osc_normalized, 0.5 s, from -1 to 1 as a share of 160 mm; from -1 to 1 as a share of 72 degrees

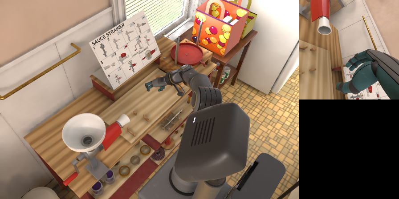R 443 -224 247, 36 -8 -93, 69 69 21, 42, tips 12 12 104, 18 66 105, 4 67 106. Base. Camera -102 424 1220, 42 -47 -78, -74 -67 1

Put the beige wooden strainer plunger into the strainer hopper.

[0.002, -0.721, -0.211, -0.157, 0.002, -0.180, -0.04, 0.000, 0.000, 0.000, 0.000, 0.000, 0.000, 0.000, 0.000, 0.000, 0.000, 0.000, 0.000]
